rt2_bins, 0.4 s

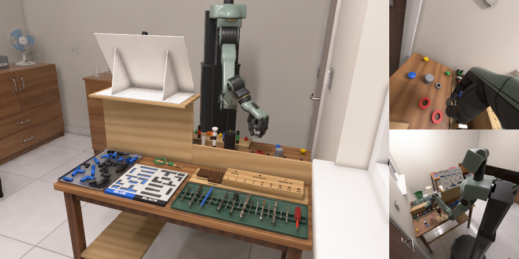R 629 31 118, 0 0 -100, 71 70 0, 11, tips 19 34 149, 21 74 150, 8 53 77, -13 50 69. Base. Camera 1927 -451 642, -93 13 -35, 13 99 2

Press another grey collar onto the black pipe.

0 186 175 127 128 129 87 255 128 128 128 128 128 128 128 128 128 128 130 128 128 128 128
